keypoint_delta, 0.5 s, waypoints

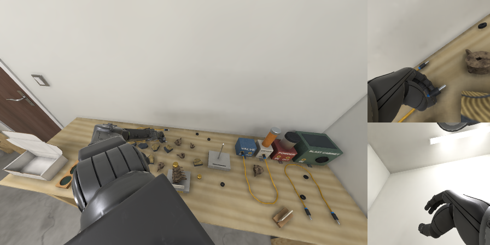R 343 388 -144, 79 -7 61, 25 -87 -42, 30, tips 13 18 104, 20 61 105, 5 60 105, -9 33 56, -18 32 50. L -162 739 588, 12 99 0, -7 1 -100, 9, tips 13 -28 104, 20 -51 105, 5 -50 105, -8 -34 54, -18 -33 49. Base. Head 51 43. Camera 1592, 0 68 73, 100 0 0

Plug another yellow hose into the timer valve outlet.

R500500501498504501500496497t500500500i501501500m500500500r500500500l501500500 L501451510497499507492500488t501485495i499508498m499507497r500500497l501500498 E499500
